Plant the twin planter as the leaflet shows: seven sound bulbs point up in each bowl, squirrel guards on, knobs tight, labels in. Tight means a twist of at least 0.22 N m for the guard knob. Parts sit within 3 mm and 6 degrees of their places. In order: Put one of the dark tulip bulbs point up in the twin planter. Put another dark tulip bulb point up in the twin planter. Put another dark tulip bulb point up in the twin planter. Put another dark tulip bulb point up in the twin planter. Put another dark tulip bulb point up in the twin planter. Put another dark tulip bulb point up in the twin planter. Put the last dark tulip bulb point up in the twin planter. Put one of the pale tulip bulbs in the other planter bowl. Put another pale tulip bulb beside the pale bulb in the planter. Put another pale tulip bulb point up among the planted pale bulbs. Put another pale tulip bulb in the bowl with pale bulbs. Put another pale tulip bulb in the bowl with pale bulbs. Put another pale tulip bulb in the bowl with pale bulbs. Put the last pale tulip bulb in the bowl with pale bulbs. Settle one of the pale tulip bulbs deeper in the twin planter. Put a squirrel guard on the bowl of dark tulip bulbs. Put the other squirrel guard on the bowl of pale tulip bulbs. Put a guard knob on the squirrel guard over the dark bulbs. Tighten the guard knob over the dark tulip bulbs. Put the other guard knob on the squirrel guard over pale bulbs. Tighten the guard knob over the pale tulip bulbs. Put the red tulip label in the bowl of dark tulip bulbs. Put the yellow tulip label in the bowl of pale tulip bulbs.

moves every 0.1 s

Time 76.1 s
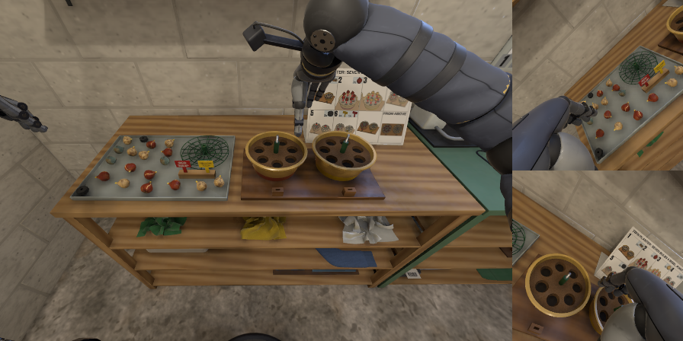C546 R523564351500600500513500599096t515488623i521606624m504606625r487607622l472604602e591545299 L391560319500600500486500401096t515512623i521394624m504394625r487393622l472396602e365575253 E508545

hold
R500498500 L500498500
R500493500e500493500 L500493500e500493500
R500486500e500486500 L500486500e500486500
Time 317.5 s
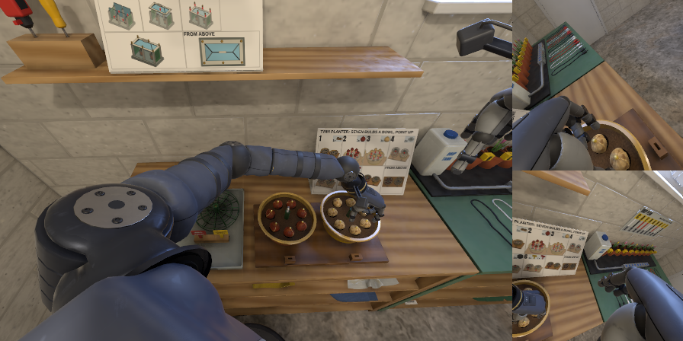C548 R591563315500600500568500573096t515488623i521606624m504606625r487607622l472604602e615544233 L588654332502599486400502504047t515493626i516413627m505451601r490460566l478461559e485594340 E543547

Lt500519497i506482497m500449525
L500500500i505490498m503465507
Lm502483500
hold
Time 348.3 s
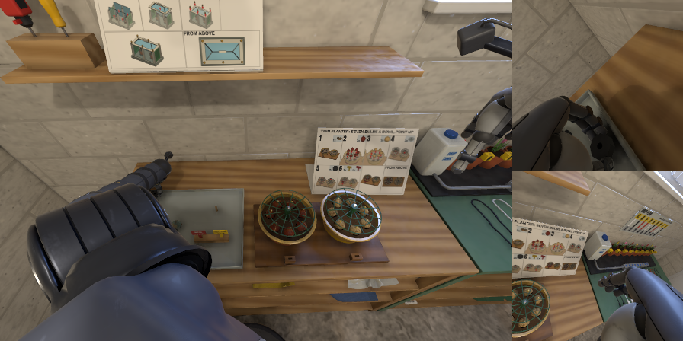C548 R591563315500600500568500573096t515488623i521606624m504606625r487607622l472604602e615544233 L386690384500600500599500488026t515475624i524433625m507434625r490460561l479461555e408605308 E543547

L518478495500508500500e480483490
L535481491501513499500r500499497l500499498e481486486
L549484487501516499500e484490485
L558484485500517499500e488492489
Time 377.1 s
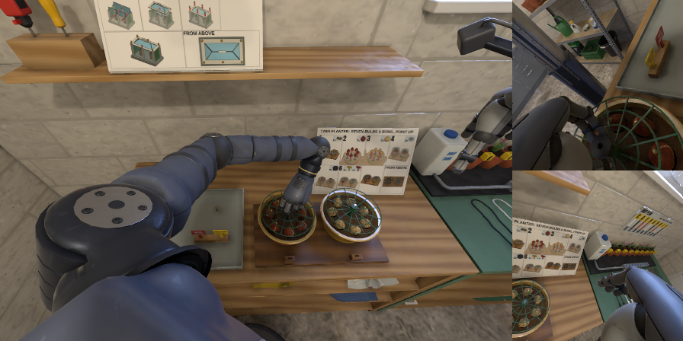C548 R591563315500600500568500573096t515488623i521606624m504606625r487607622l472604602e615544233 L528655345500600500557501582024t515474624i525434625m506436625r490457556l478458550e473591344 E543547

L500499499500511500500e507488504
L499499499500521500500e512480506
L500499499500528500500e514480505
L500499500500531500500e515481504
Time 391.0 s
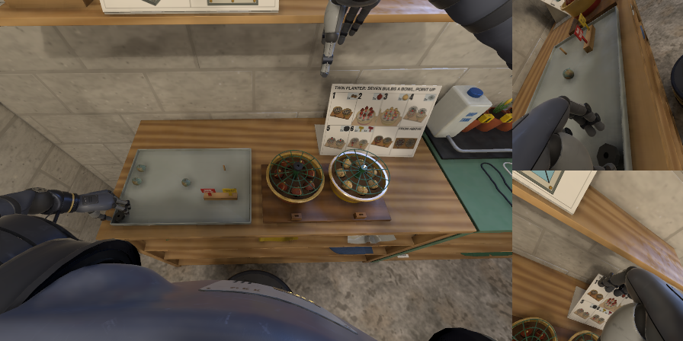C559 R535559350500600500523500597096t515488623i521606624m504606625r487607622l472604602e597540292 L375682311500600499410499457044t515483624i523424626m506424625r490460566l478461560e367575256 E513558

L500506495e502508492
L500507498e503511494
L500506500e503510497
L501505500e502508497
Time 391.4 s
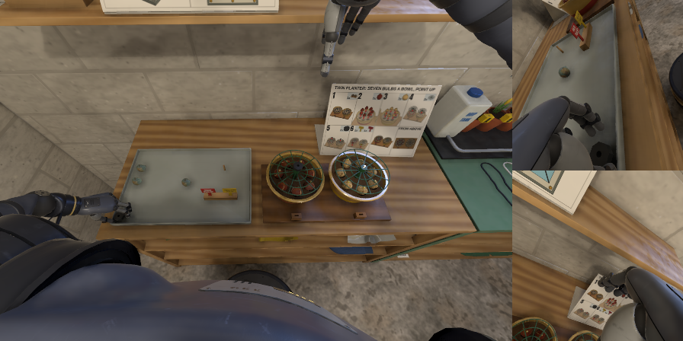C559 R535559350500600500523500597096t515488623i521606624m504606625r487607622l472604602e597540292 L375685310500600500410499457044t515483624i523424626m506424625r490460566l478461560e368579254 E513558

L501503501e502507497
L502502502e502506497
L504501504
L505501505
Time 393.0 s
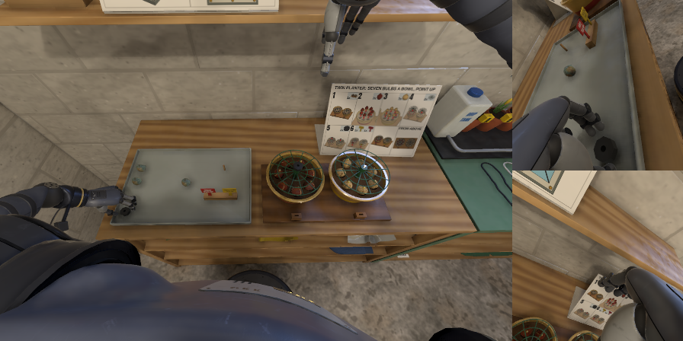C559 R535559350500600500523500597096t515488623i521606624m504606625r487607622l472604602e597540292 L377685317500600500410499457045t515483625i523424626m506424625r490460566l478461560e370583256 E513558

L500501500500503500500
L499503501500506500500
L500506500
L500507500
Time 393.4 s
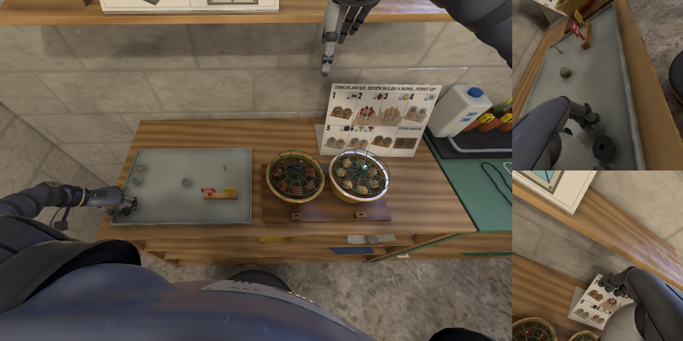C559 R535559350500600500523500597096t515488623i521606624m504606625r487607622l472604602e597540292 L377687317500600500407499462045t515483625i523424626m506424625r490460566l478461560e371585257 E513558

hold
hold
hold
Lt500495500i500505500m500504500
Lm500505500
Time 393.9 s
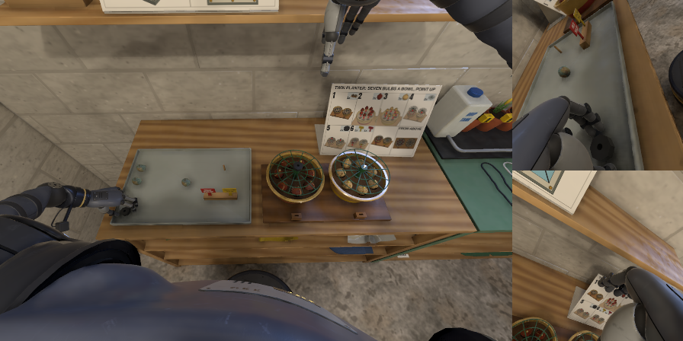C559 R535559350500600500523500597096t515488623i521606624m504606625r487607622l472604602e597540292 L377688317500600500408499462043t515482625i523425626m506425625r490460566l478461560e372587257 E513558

Lt500495500i500506500
Lt500495500i500506500m500505500
Lt500496500i500506500m500505500
Lt500495500i500506500m500505500
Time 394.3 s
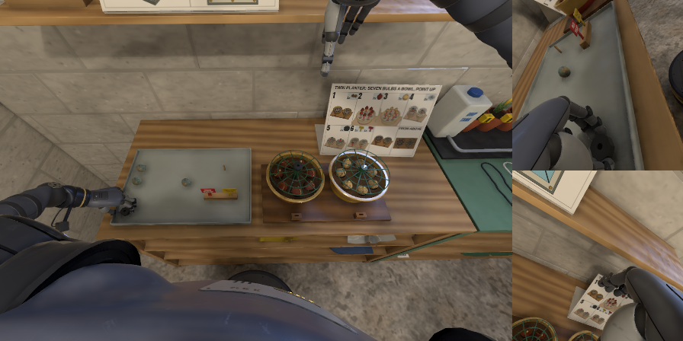C559 R535559350500600500523500597096t515488623i521606624m504606625r487607622l472604602e597540292 L377688317500600500408499462030t515477625i524432626m506431625r490460566l478461560e372587257 E513558

Lt499500500i500501500m500505500
Lm500505500
L500498500t500494499i500505499m500501500
L500488499t501487497i499507498m500502498r500500498l501500498
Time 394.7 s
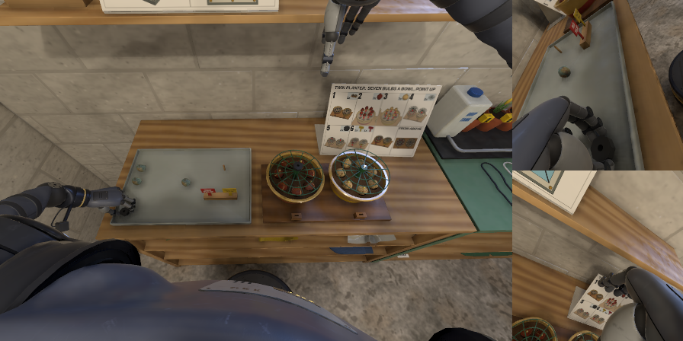C559 R535559350500600500523500597096t515488623i521606624m504606625r487607622l472604602e597540292 L377687317499600500408499462029t515478625i524434626m506434626r490460566l478461560e372586257 E513558

L501477498r500500497
L505471495m500503498l501500497
L509471492t502488498i499508499m500504499r500500497e489466492
L510475491i499508498m500505499r500500497l501500498e492474489
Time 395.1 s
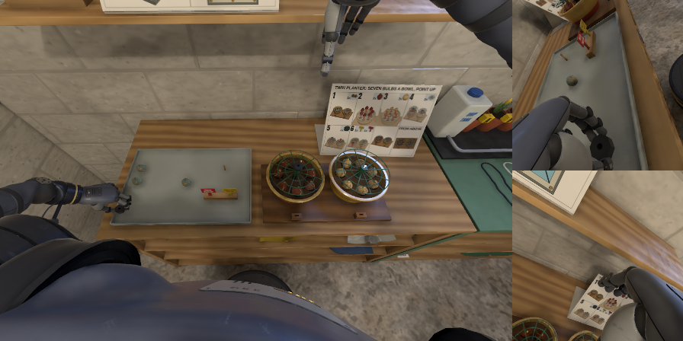C559 R535559350500600500523500597096t515488623i521606624m504606625r487607622l472604602e597540292 L379676315499600500408499462027t514475624i524434626m506433625r490460563l479460557e367573255 E513558

L509479492i499509498r500500497l501500498e495483486
L508480492500501499500t502486496m500505498r500500497l500500498e497489483
L508479491l500500498e499494476
L510474488t502485496m500505498r500499497l500500498e500498469
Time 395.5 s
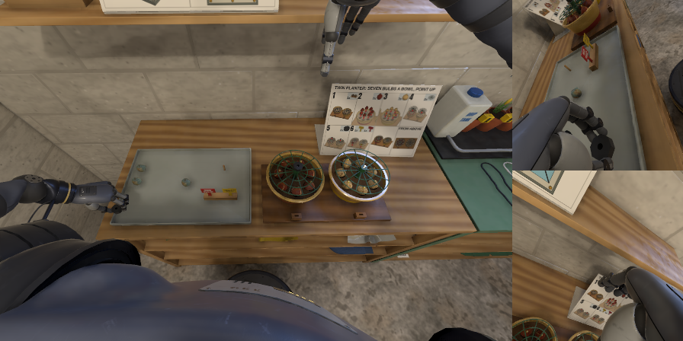C559 R535559350500600500523500597096t515488623i521606624m504606625r487607622l472604602e597540291 L382668312500600500407500463026t515475624i524434626m506434625r490460559l479460554e365568247 E513558

L513469486i498510497l500499498e504506458
L517463483t503485496r500499498l500499498e509514452
L518463481r500499499e513516452
L516476482r500499499l500499499e513516464
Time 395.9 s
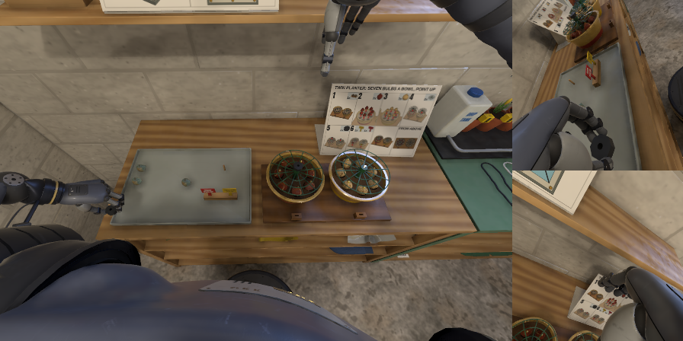C559 R535559350500600500523500597096t515488623i521606624m504606625r487607622l472604602e597540292 L389653305500600500407500463026t515475624i524434626m506434625r490459557l478459552e369572228 E513558

L514491486r500499499e511515477
L508498493e506509489
L503500499e502503497
Lr499499499
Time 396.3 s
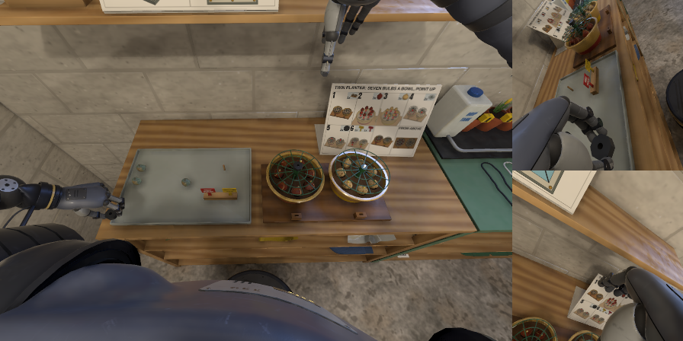C559 R535559350500600500523500597096t515488623i521606624m504606625r487607622l472604602e597540292 L392650301500600500407500463026t515475624i524434626m506434625r490458556l478459551e372576221 E513558

hold
hold
B500500493
B500500480
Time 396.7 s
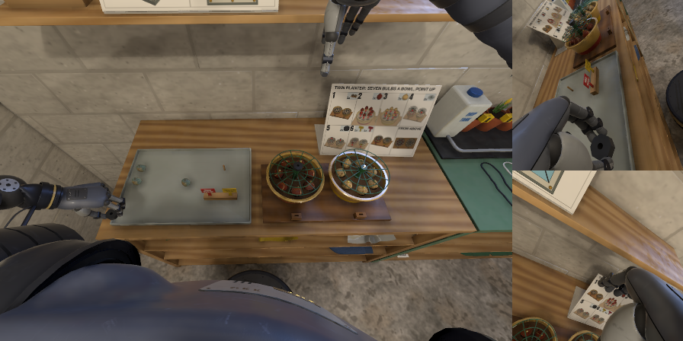C559 R535559350500600500523500597096t515488623i521606624m504606625r487607622l472604602e597540292 L393650301500600500407500463026t515475624i524434626m506434625r490457556l478458551e372576221 E513558

R501500500 B500500464
R503500500 B500500451
L502499501 B500500440
L502499501 B500500432
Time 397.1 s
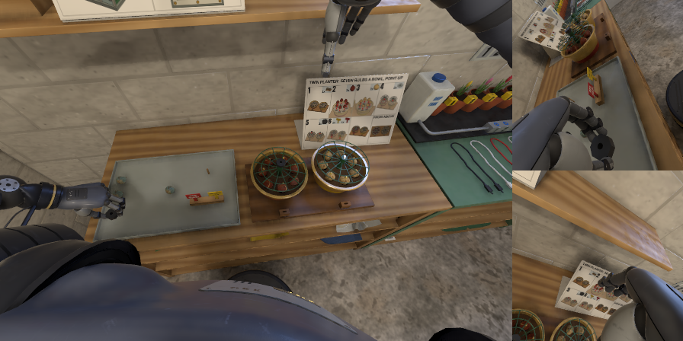C559 R536559350500600500523500597096t515488623i521606624m504606625r487607622l472604602e598540291 L393650301500600500407500463026t515475624i524434626m506434625r489457556l478458551e372576221 E513558

R502500499 B500500428
L501500500 B500500426
B500500428
B500500432
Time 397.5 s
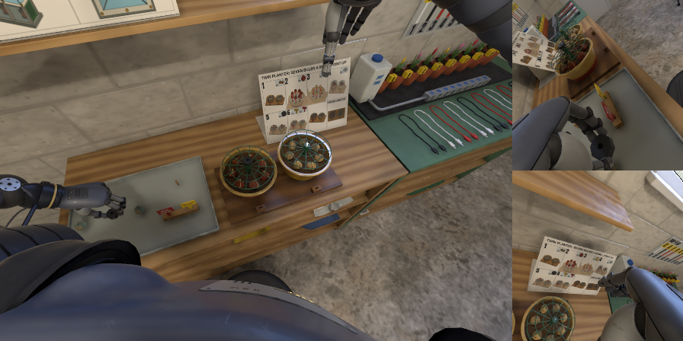C559 R536559350500600500523500597096t515488623i521606624m504606625r487607622l472604602e598540291 L393650301500600500407500463026t515475624i524434626m506434625r489457556l478458551e371576222 E513558

B500500440
B500500450
R499500500 L499500499 B500500463
B500500477
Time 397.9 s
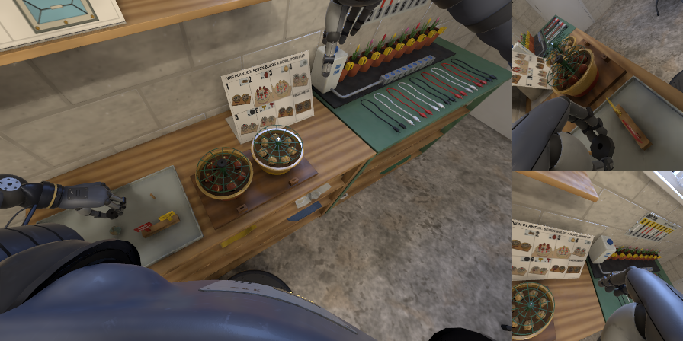C559 R536559350500600500523500597096t515488623i521606624m504606625r487607622l472604602e597540291 L393650301500600500407500463026t515475624i524434626m506434625r489457556l478458551e371576222 E513558

R497499500 L498500498
hold
hold
hold
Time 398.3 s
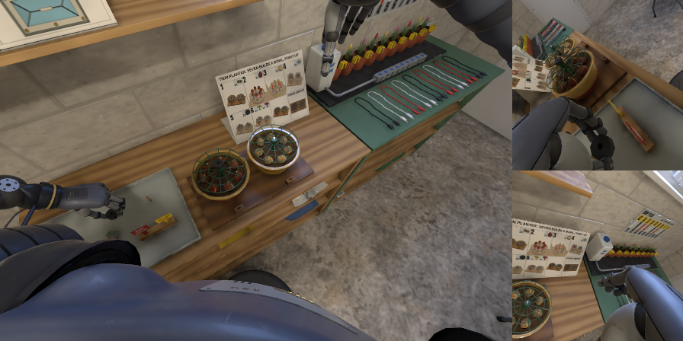C559 R535559350500600500523500597096t515488623i521606624m504606625r487607622l472604602e598540292 L393650301500600500407500463026t515475624i524434626m506434625r489457556l478458551e372576221 E513558

hold
hold
E510500
E535499
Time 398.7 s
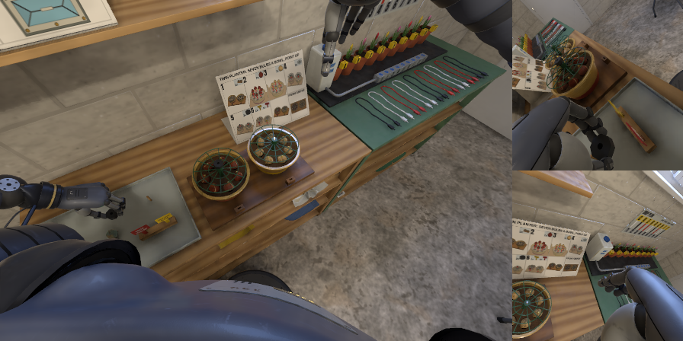C559 R536559350500600500523500597096t515488623i521606624m504606625r487607622l472604602e598540291 L393650302500600500407500463026t515475624i524434626m506434625r489457556l478458551e371576222 E513558

E568498
E595497
E606497
E596498
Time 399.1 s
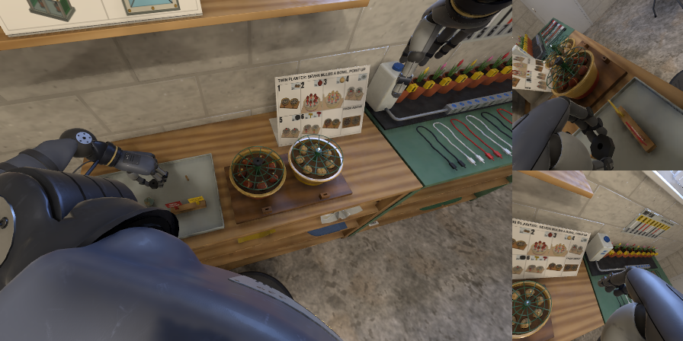C558 R574559331500600500554500584096t515488623i521606624m504606625r487607622l472604602e613540255 L423650333500600500400500496026t515475624i524434626m506434625r489457556l478458551e376577265 E533557

E568499
hold
hold
hold
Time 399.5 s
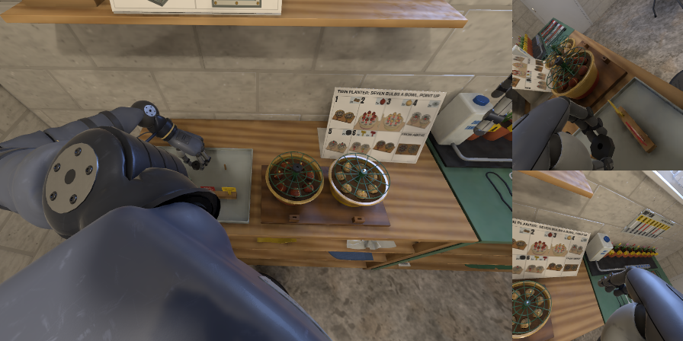C558 R596559311500600500572500569096t515488623i521606624m504606625r487607622l472604602e616540228 L449650348500600500402500519026t515475624i524434626m506434625r489457556l478458551e388577293 E546557

hold
hold
hold
L506497503496496500500e503506504
L513494507492492501500e506512508
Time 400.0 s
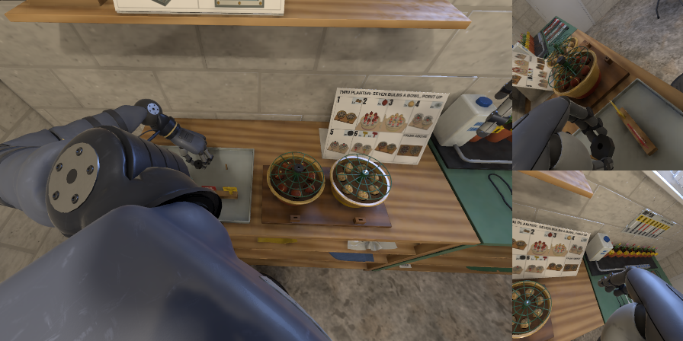C558 R596559311500600500573500569096t515488623i521606624m504606625r487607622l472604602e616540228 L451650349500600496401501516026t515475624i524434626m506434625r489457556l478458551e389578294 E546557

L523493512487489501500e512517519
L532494515483487500500e518521528
L544493519482484500500e521517536
L552493520482482500500
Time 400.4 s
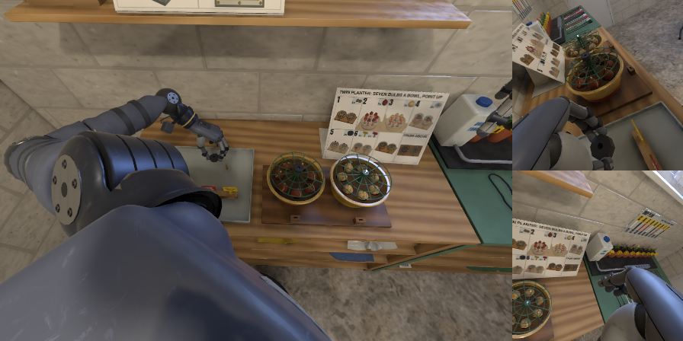C558 R596559310500600500573500569096t515488623i521606624m504606625r487607622l472604602e616540227 L467646355503596472400501495026t515475624i524434626m506434625r489457556l478458551e396585305 E546557

L556492519484482500500t502486497i499511497
L556492516486482499500
L552493512490483499500
L548495509494485500500
